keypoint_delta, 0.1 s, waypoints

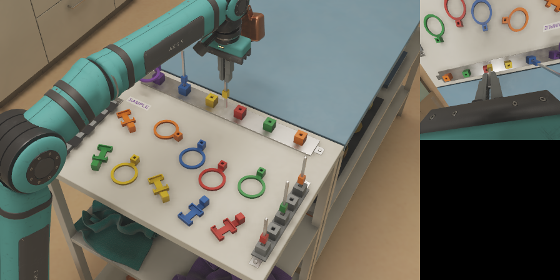R 32 920 1044, 1 100 0, -85 1 52, 5. Camera 1089, -1 74 67, 100 1 0

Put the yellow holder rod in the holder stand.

R465517567493500505502499500
